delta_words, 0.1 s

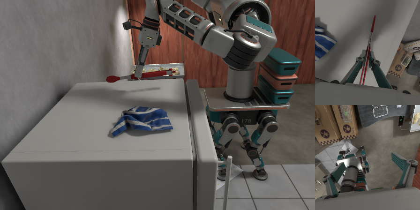R 69 231 1653, 16 99 -1, 6 0 100, 144. L -98 303 853, -34 94 -5, -14 0 99, 11. Camera 1238, -3 47 88, 100 7 0

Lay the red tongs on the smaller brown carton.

R right 0 tipaway 0 open 1 L left 2 up 1 away 6 tipaway 0 close 5
